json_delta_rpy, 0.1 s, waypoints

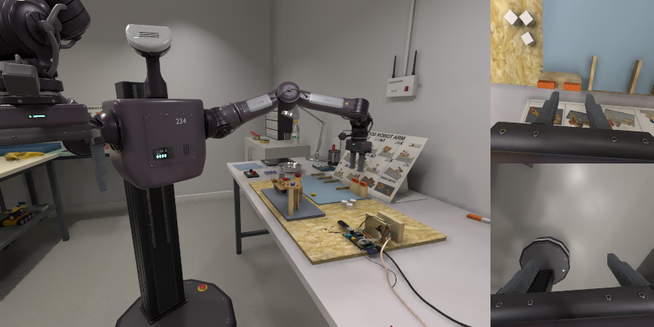R 425 -323 298, 0 0 -100, 0 -100 0, 110. L 421 713 134, 0 0 -100, -87 49 0, 41. Base. Camera 847 -339 410, -72 66 -23, 68 73 -3

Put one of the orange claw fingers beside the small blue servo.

{"right": {"position": {"x": 0.2, "y": -0.3, "z": -0.5}}, "left": {"position": {"x": -0.2, "y": 0.5, "z": -0.6}, "rotation": {"roll": 0.1, "pitch": 0.0, "yaw": -0.1}}, "base": {"forward": -0.4, "left": 0.1, "turn_left": 0.0}}
